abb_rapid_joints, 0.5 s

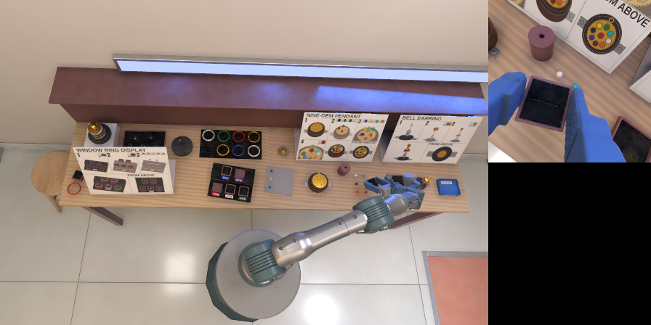R joints 61 68 65 46 55 61, 501 -551 151, 54 25 -80, 45 -89 2, 48. Torso joints 312. Base. Camera -57 103 1630, 36 0 -93, 12 -99 4
MoveAbsJ [61.1,67.6,64.5,46.3,55.1,61.5], vmax, fine, tool0;
g_MoveTo 48.2;
Set_torso [311.7];
Set_base [0.0,0.0,0.0];

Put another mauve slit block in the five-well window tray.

g_MoveTo 40.5;
Set_base [-7.4,122.2,0.1];
